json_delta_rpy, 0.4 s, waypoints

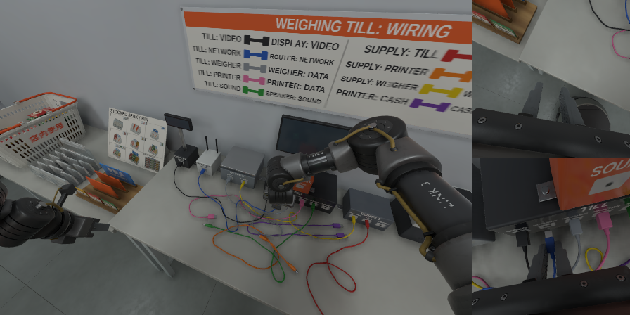R 577 -177 44, 46 -19 -87, -38 -92 0, 14. L 409 424 150, 41 -7 -91, -17 -99 0, 30. Base. Head 0 42. Camera 134 -1 686, 74 0 -67, 0 -100 0

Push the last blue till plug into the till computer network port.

{"right": {"position": {"x": 11.2, "y": -4.3, "z": -0.2}, "rotation": {"roll": -0.1, "pitch": -0.2, "yaw": 0.0}, "grip": 0.00}, "left": {"position": {"x": -0.3, "y": 0.5, "z": -0.4}}}
